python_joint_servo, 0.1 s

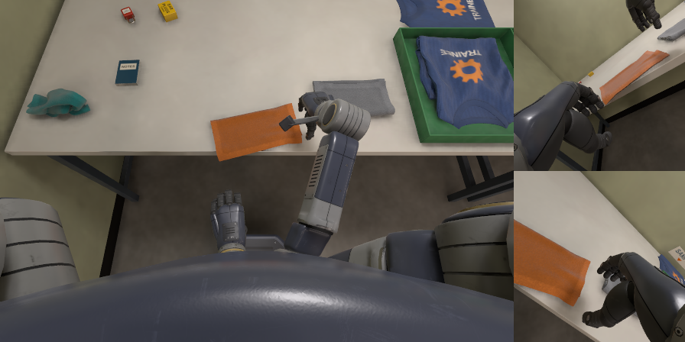R joints -87 28 98 107 -11 -63 -27, 468 -136 117, 7 0 -100, 99 11 7, 73, tips 15 3 124, 21 91 125, 4 91 125, -13 91 122, -28 93 108. L joints -59 -25 -28 99 102 90 -75, 235 54 68, 49 7 -87, -86 -12 -50, 44, tips 14 -18 124, 21 -77 125, 4 -76 125, -13 -77 122, -28 -79 109. Torso joints 685. Base. Head 0 69. Camera 87 0 720, 36 0 -93, 0 -100 0
right.servo_j([-1.517, 0.494, 1.713, 1.861, -0.195, -1.107, -0.476])
right.gripper.move(0.073)
right.move_thumb(0.015, 0.003, 0.124)
right.move_index(0.021, 0.091, 0.125)
right.move_middle(0.004, 0.091, 0.125)
right.move_ring(-0.013, 0.091, 0.122)
right.move_little(-0.028, 0.093, 0.108)
left.servo_j([-1.025, -0.434, -0.491, 1.721, 1.777, 1.566, -1.317])
left.gripper.move(0.044)
left.move_thumb(0.014, -0.018, 0.124)
left.move_index(0.021, -0.077, 0.125)
left.move_middle(0.004, -0.076, 0.125)
left.move_ring(-0.013, -0.077, 0.122)
left.move_little(-0.028, -0.079, 0.109)
torso.move(0.685)
base.move(0.000, 0.000, 0.000)
head.move(-0.001, 1.200)

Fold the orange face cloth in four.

right.servo_j([-1.400, 0.439, 1.589, 1.818, -0.069, -1.181, -0.596])
right.gripper.move(0.079)
right.move_thumb(0.015, 0.000, 0.124)
right.move_index(0.021, 0.093, 0.125)
right.move_middle(0.004, 0.094, 0.125)
right.move_ring(-0.013, 0.094, 0.122)
right.move_little(-0.027, 0.095, 0.107)
left.move_thumb(0.015, -0.018, 0.124)
left.move_index(0.021, -0.076, 0.125)
